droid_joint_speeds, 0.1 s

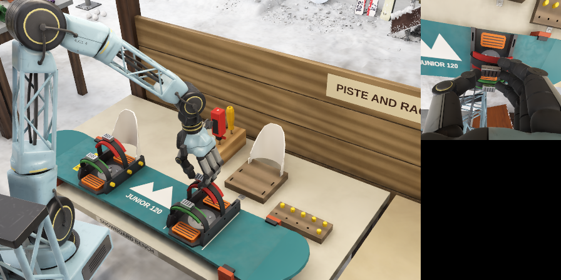R joints -4 15 -41 126 10 41 57, 465 -275 226, 0 -6 -100, -19 -98 6, 38, tips 0 -33 175, 30 22 177, 0 28 179, -30 21 177. Torso joints 545. Base. Camera -652 -810 1239, 75 33 -58, 36 -93 -6

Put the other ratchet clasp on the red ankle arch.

[0.01, 0.03, 0.02, 0.00, 0.03, -0.03, -0.01, 0.85, 0.000, 0.000, 0.000, 0.000, 0.000, 0.000, 0.000, 0.000, 0.000, 0.000, 0.000, 0.000, 0.000, 0.000, 0.000, 0.00]
